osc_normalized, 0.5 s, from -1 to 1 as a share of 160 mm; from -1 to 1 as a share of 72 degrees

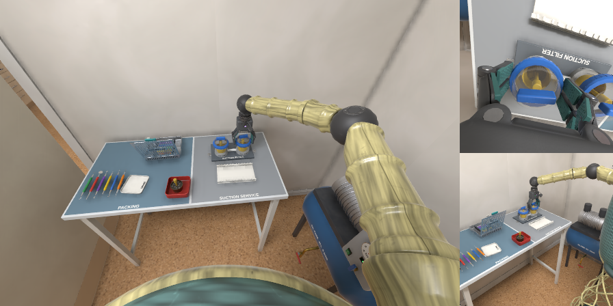R 941 -54 94, 0 0 -100, -9 100 0, 90. Camera 132 1 759, 73 2 -69, 2 -100 0

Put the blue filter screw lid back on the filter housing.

[-0.007, -0.001, -0.005, 0.006, -0.001, -0.763, -0.43]
